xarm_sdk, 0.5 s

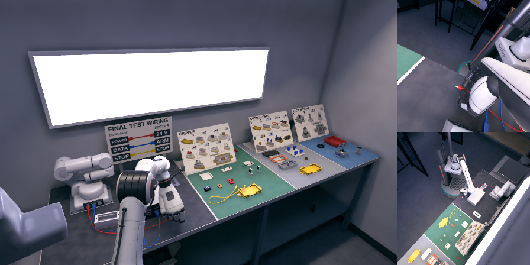R 357 -483 38, 6 -21 -98, -90 41 -14, 0, tips 24 53 154, 26 78 156, 10 62 91, -14 58 81, -31 59 73. Base. Camera -276 101 921, 60 -68 -42, -75 -67 2
arm.set_servo_cartesian([357.4, -483.4, 37.5, -171.6, -9.1, -116.0])
arm.set_gripper_position(0)
arm.move_thumb(24.2, 52.7, 154.0)
arm.move_index(26.1, 78.2, 156.1)
arm.move_middle(9.6, 61.8, 91.2)
arm.move_ring(-14.2, 58.0, 81.2)
arm.move_little(-30.6, 58.6, 73.2)
base.move(0.0, 0.0, 0.0)

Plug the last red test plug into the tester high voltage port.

arm.set_servo_cartesian([357.3, -483.9, 39.5, -171.7, -9.2, -115.7])
arm.move_thumb(25.2, 61.7, 151.0)
arm.move_index(28.1, 69.8, 152.1)
arm.move_middle(9.6, 63.7, 89.4)
arm.move_ring(-15.0, 61.3, 79.0)
arm.move_little(-30.3, 59.0, 72.2)
base.move(0.1, -0.1, 0.0)
